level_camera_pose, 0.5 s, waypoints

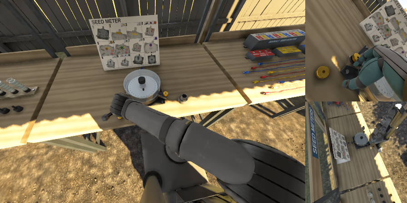R -143 457 259, -1 100 3, -35 -3 94, 29, tips 13 7 104, 12 60 104, 5 37 62. Base. Head -10 58. Camera 520, 0 85 53, 100 0 0
R464614315499600503465497594029t500500500i500500500m500500500 B500500500 E500500

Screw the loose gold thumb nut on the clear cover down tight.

R456614318499600503465497594037i501513501
